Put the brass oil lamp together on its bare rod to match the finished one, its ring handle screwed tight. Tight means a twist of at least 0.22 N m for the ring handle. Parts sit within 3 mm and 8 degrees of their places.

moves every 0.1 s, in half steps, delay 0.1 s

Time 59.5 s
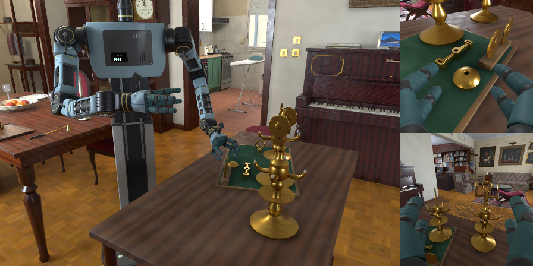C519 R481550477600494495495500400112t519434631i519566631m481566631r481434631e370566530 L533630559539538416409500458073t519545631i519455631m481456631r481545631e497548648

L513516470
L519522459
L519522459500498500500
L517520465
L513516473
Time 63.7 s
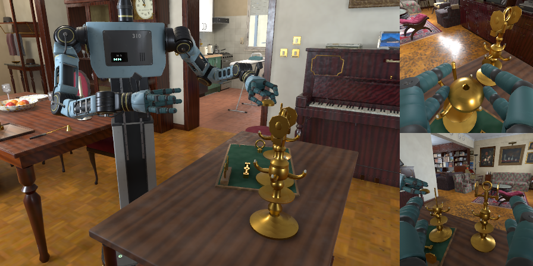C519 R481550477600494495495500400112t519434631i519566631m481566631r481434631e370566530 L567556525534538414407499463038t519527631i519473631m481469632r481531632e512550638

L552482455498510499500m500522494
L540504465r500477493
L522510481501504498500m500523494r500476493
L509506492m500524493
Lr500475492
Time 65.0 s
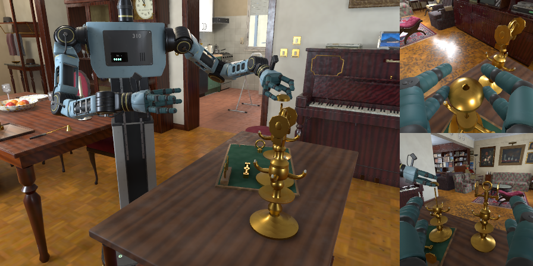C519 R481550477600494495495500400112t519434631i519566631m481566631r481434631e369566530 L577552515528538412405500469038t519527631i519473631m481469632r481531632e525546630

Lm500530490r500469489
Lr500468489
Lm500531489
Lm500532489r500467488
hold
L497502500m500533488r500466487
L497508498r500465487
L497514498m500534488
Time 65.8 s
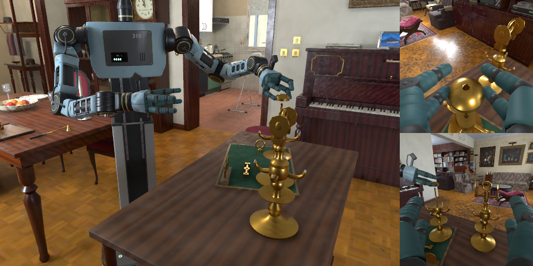C519 R481550477600494495495500400112t519434631i519566631m481566631r481434631e369566530 L577552516528538412405500469038t519527631i519473631m481469631r481531631e524546630

L498520499r500464486
L497526500m500535487
L497534500r500463485e496502502
L496556502m500536486e493506502
L498586503r500462484e489510501
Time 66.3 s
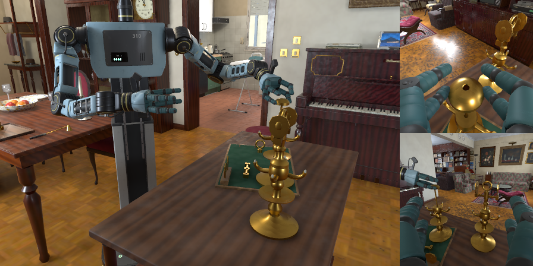C519 R481550477600494495495500400112t519434631i519566631m481566631r481434631e369566530 L577556515528538412405500470038t519527631i519473631m481469631r481531631e524547630

L496612502m500537486e487516497
L496622502r500461484e490516493
L496610502m500538485
L498586503
L498556503m500539484r500460483
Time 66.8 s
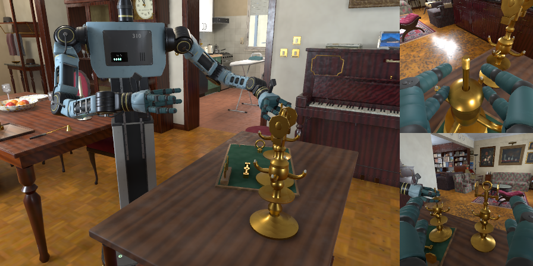C519 R481550477600494495495500400112t519434631i519566631m481566631r481434631e369566530 L577576515528537412405500470038t519527631i519473631m481470631r481530631e522549629

L498530503
Lm500540483r500459483
hold
Lm500541483
hold
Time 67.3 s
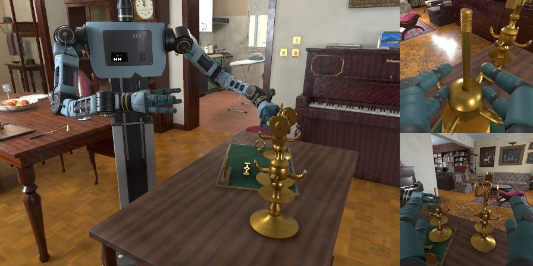C519 R481550477600494495495500400112t519434631i519566631m481566631r481434631e369566530 L577583515528537412405500469038t519527631i519473631m481470631r481530631e522550628

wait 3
Lt500513500i500487500m500530489r500470489
Lm500528490r500472490
Lm500527491r500473491
Lm500525491r500475491
Lm500524492r500476492
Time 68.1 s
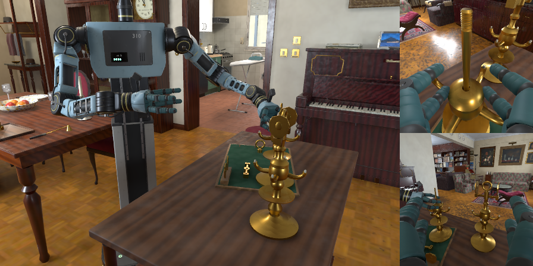C519 R481550477600494495495500400112t519434631i519566631m481566631r481434631e369566530 L577583515528538412405500469061t519539631i519462631m481469631r481531631e522550628

Lm500522493r500478493
Lm500520493r500479493
Lm500519494r500481494
Lm500517495r500483495
Lm500516496r500484496
L496498505m500514497r500486496
Lm500512497r500487497
Lm500511498r500489497
Lm500509498r500490498
Lm500507499r500492498
Lm500506499r500494499
Lm500504500r500495499
Lm500503500r500497500
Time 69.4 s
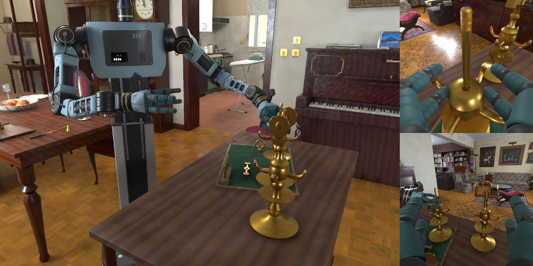C519 R481550477600494495495500400112t519434631i519566631m481566631r481434631e369566530 L577583515528538412405500469063t519540631i519460631m481468630r481532630e522550628

Lm500501500r500498500
Lm500500501r500500501
Lm500499500r500501500
Lm500497500r500503500
Lm500496500r500504500
Lm500495500r500505500
Lm500495500r500505500
hold
Lr500503500
L496496502
L495494514m500499500
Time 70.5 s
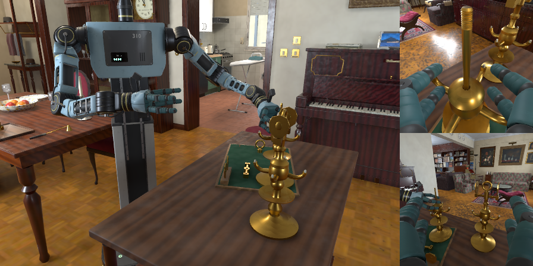C519 R481550477600494495495500400112t519434631i519566631m481566631r481434631e369566530 L577583515528538412405500469063t519540631i519460631m481461631r481539631e522550628

L488490531
L491492558504494501500
L501500587514484505500
L516508608521476509500
L527516619527470513500
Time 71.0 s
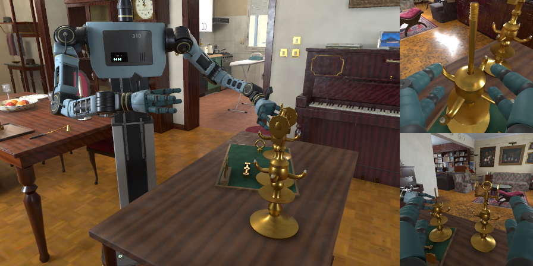C519 R481550477600494495495500400112t519434631i519566631m481566631r481434631e369566530 L576583524531541414406500466063t519540631i519460631m481460631r481540631e518549634

L533520624530466513500
L537524626531464516500
L540528629532464517500
L541532630531464519500e479484527
L542538633528466519500e478494519
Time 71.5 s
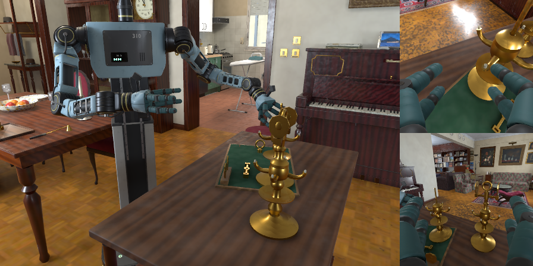C519 R481550477600494495495500400112t519434631i519566631m481566631r481434631e370566530 L583588548543560432416499446063t519540631i519460631m481460631r481540631e509548642

L542542633525468519500e476504512
L540548632524470518500e478504509
L539554630519472517500
L537558629518476516500e486504502
L535562628515478514500e486514495
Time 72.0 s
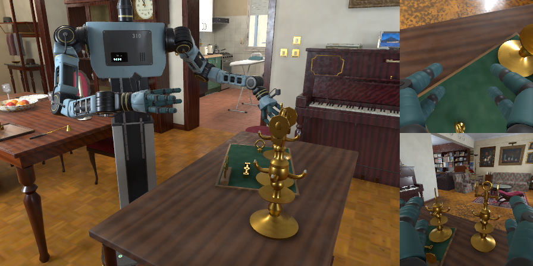C519 R481550477600494495495500400112t519434631i519566631m481566631r481434631e370566530 L592597573546575452428499431063t519540631i519460631m481460631r481540631e505547645

L533568624515480514500
L532574620513480515500
L528574608515480517500
L524568584513478515500
L516552555513482513500
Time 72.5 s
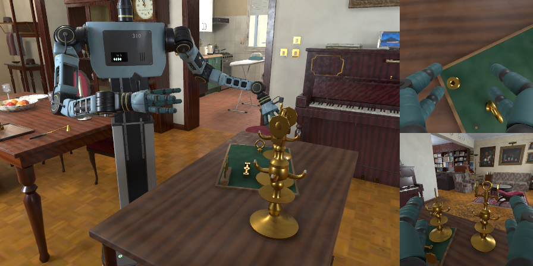C519 R481550477600494495495500400112t519434631i519566631m481566631r481434631e370566530 L599611596543583465438499422063t519540631i519460631m481460631r481540631e505549644

L507532530508488509500
hold
hold
hold
hold
L499498502
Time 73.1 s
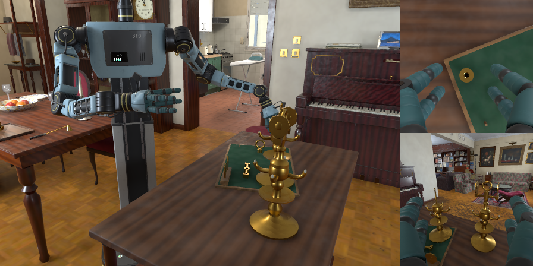C519 R481550477600494495495500400112t519434631i519566631m481566631r481434631e369566530 L600616602541587471443500418063t519540631i519460631m481460631r481540631e508549642

hold
L500498500
hold
hold
L499498502
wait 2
L505514496500490500500
L512528491500482500500
L518540486500482500500
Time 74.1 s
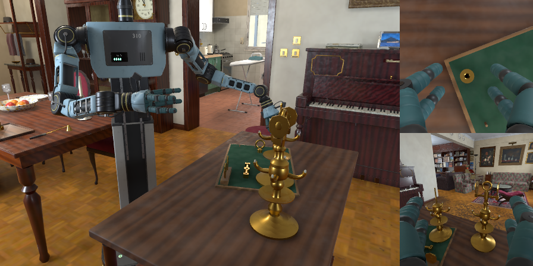C519 R481550477600494495495500400112t519434631i519566631m481566631r481434631e370566530 L601617601541587472444500417063t519540631i519460631m481460631r481540631e508549641

L521544486501486498500
L520540487
L514532491
L508520496
hold
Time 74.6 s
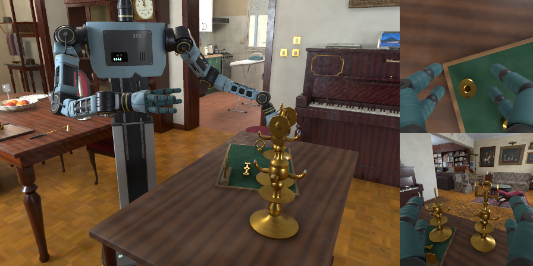C519 R481550477600494495495500400112t519434631i519566631m481566631r481434631e369566530 L605625599543587476451500413063t519540631i519460631m481460631r481540631e512553635

hold
hold
hold
Lt500492500i500508500m500508500r500491500
Lt500484500i500511500m500509501r500491501
Li500511500m500512500r500488500
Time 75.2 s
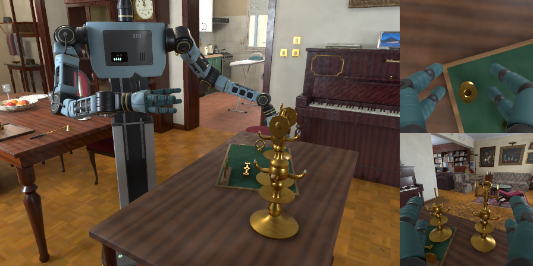C519 R481550477600494495495500400112t519434631i519566631m481566631r481434631e369566530 L606626599544587476451500413057t519536631i519463631m481463631r481537631e512553634

L497498500t500491500i500510500m500511500r500489500
Li500507500m500511499r500489499
Lm500511499r500490499
Lm500510499r500490499
Lm500510499r500490499
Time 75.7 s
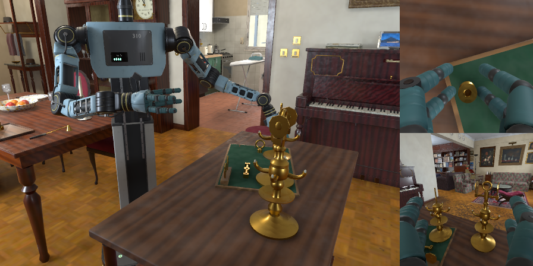C519 R481550477600494495495500400112t519434631i519566631m481566631r481434631e369566530 L606626599544587476451500413033t519524631i519475631m481479631r481522631e512553634

Lm500510499r500491499
Lm500510498r500491498
Lm500510498r500490498
Lm500511497
Lm500510497r500490497
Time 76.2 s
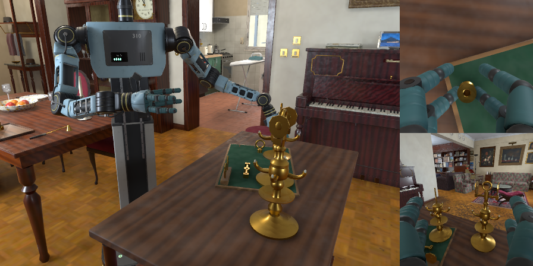C519 R481550477600494495495500400112t519434631i519566631m481566631r481434631e369566530 L606626599544587476451500413032t519524631i519476631m481487631r481515631e512553634

hold
L499494502r500489496
L497470498
L496440489498502499500
L488410466498508499500
L479392441500516500500e502470530
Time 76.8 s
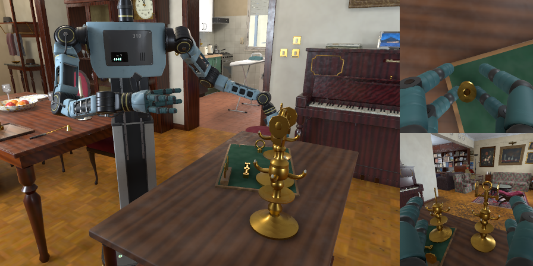C519 R481550477600494495495500400112t519434631i519566631m481566631r481434631e370566530 L606623598544587476451500413032t519524631i519476631m481487631r481515631e512553635

L472384421500520500500e512468524
L469382408500524500500
L469382403499524502500
L467384402499526502500
L465384400499526502500
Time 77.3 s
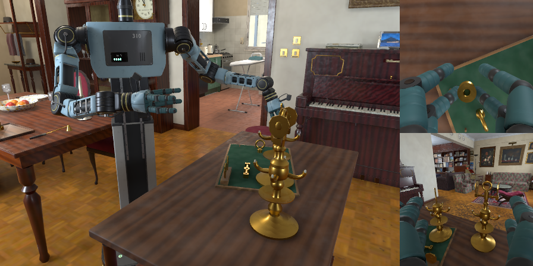C519 R481550477600494495495500400112t519434631i519566631m481566631r481434631e370566530 L601602584541586471441500419032t519524631i519476631m481487631r481515631e513547640

L464384399499526502500
L464384399500526500500e550468481
L465384398500526500500e557464475
L465386398500526500500e560462468
L465386395499526502500e563460460
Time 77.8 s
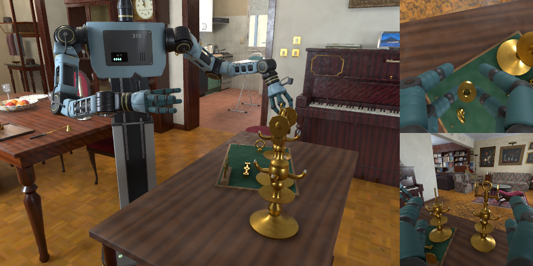C519 R481550477600494495495500400112t519434631i519566631m481566631r481434631e369566530 L595580564535587465429500430032t519524631i519476631m481487631r481515631e521542637

L465388395499526502500e565456454
L463388394498526499500e567448448
L463390394498526499500
L463392394498526499500
L461398390500528500500
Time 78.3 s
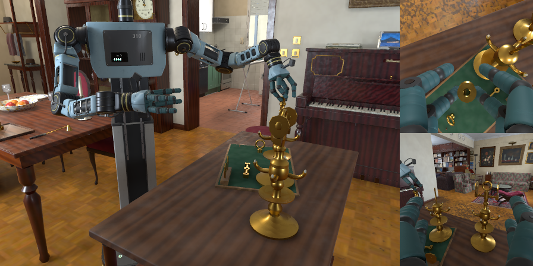C519 R481550477600494495495500400112t519434631i519566631m481566631r481434631e369566530 L588559544529587459418500443032t519524631i519476631m481487631r481515631e534533629

L461406387500528500500
L459426386499530502500
L461450390497532500500
L468476410497528500500
L476496436498522499500
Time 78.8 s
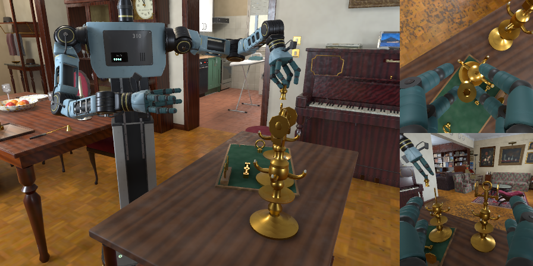C519 R481550477600494495495500400112t519434631i519566631m481566631r481434631e369566530 L581543521520587455408500460032t519524631i519476631m481487631r481515631e544517615

L485504463
hold
hold
hold
L496498502
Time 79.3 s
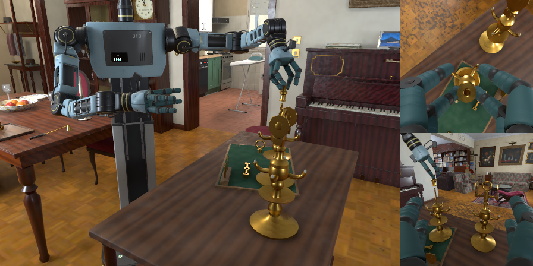C519 R481550477600494495495500400112t519434631i519566631m481566631r481434631e369566530 L578543512516587453405500469032t519524631i519476631m481487631r481515631e546510610

hold
L496498502
L496500502
L493506502
L493512502
L495518504
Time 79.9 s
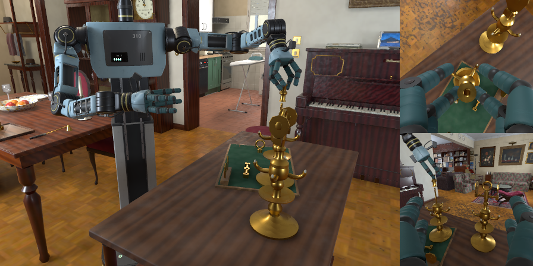C519 R481550477600494495495500400112t519434631i519566631m481566631r481434631e369566530 L578544512516586452405500469032t519524631i519476631m481487631r481515631e546511611

L495524504
L496534502
L496556502
L496578502
L496594502
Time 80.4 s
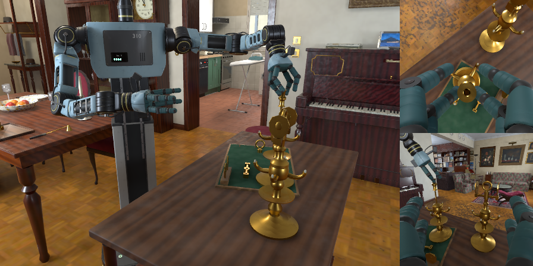C519 R481550477600494495495500400112t519434631i519566631m481566631r481434631e369566530 L578550512516587452405500469032t519524631i519476631m481487631r481515631e546512611

L498596503
L498580503
L498560503
L496534502
hold
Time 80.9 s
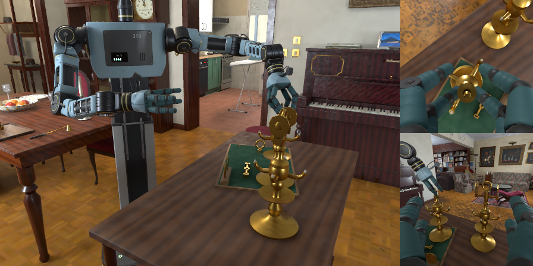C519 R481550477600494495495500400112t519434631i519566631m481566631r481434631e369566530 L578567512516587453405500469032t519524631i519476631m481487631r481515631e546514612

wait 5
L496500502
hold
hold
Lm500507497r500492497
L496498502m500502499r500497499
Lt500501500i500499500m500499500r500501500
Lt500504500i500496500m500497500r500504500
Lm500496500r500505500
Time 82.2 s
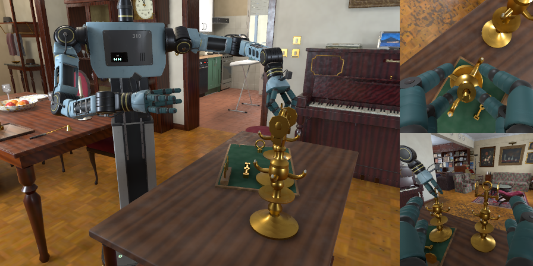C519 R481550477600494495495500400112t519434631i519566631m481566631r481434631e369566530 L577569512516587452405500469032t519524631i519476631m481485631r481515631e546514612

Lt500501500i500499500
Lm500493500r500507500
Lm500491500r500507500
hold
L496496505e502492497
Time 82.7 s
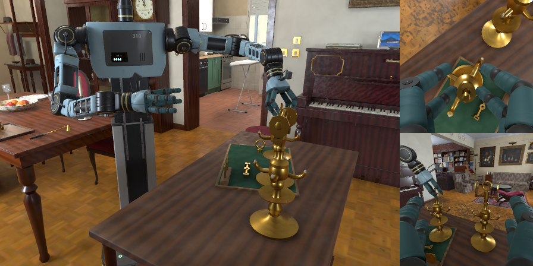C519 R481550477600494495495500400112t519434631i519566631m481566631r481434631e369566530 L577569512516587452405500469037t519526631i519473631m481478631r481523631e546514612

L495494506
L491484518
L483474535500502500500
L470486562500504500500
L456506587500506500500
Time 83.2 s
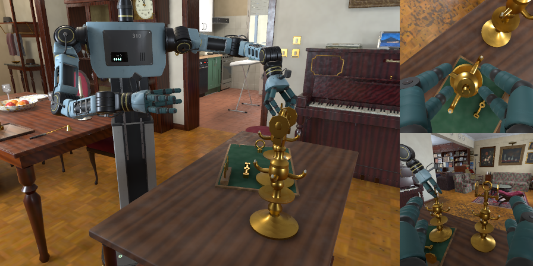C519 R481550477600494495495500400112t519434631i519566631m481566631r481434631e369566530 L577567514516587452405500469037t519526631i519474631m481474631r481526631e545515614

L445544591500508500500e441582583
L440578582500508500500e439568577
L437604565500508500500e447548563
L438618551
L440626539502506501500
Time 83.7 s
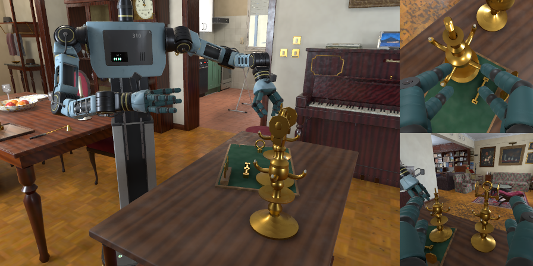C519 R481550477600494495495500400112t519434631i519566631m481566631r481434631e369566530 L567576529514586451404500474037t519526631i519474631m481474631r481526631e535530629

L442628533502506501500
L442632529500506500500
L446632524499506502500e480526507
L451634521500508500500e484528498
L458634518500508500500e487532487
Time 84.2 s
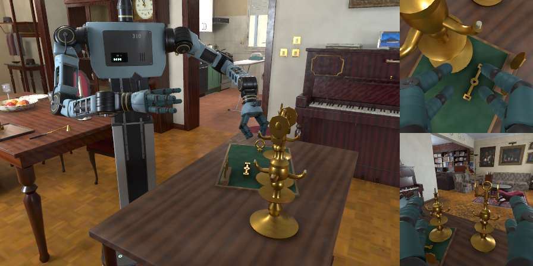C519 R481550477600494495495500400112t519434631i519566631m481566631r481434631e369567530 L557601536512586451403500477037t519526631i519474631m481474631r481526631e528536634

L469622514e489536481
L478602509500506500500
L486566505
L492534504
hold
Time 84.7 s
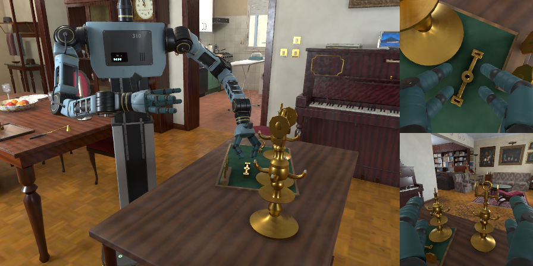C519 R481550477600494495495500400112t519434631i519566631m481566631r481434631e369566530 L551624538509587451402500481037t519526631i519474631m481474631r481526631e526542631

hold
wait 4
L500498500
hold
hold
hold
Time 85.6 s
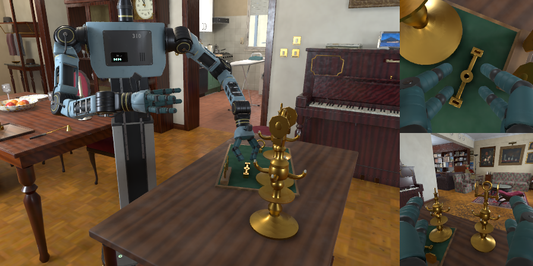C519 R481550477600494495495500400112t519434631i519566631m481566631r481434631e369566530 L551626538509587451402500482037t519526631i519474631m481474631r481526631e526543631

hold
L499516492
L501532483
L503544477
L503544477
L500538480
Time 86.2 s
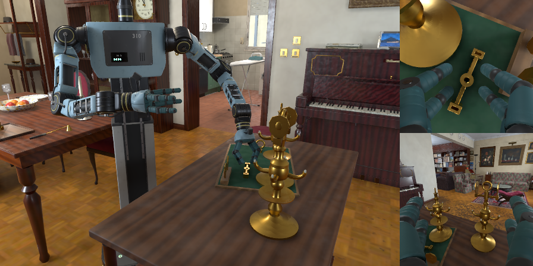C519 R481550477600494495495500400112t519434631i519566631m481566631r481434631e369566530 L551629536509587451402500482037t519526631i519474631m481474631r481526631e526546628

L499530484
L500518490
hold
hold
hold
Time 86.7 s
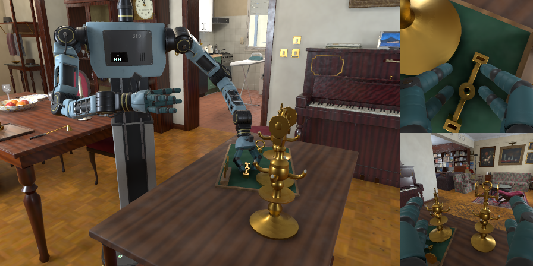C519 R481550477600494495495500400112t519434631i519566631m481566631r481434631e369566530 L552635533509587451402500482037t519526631i519474631m481474631r481526631e525550623

hold
Lm500506502r500494502
Lm500508500r500492500
Lm500509500r500492500
Lm500510499r500490499
Lm500510499r500490499
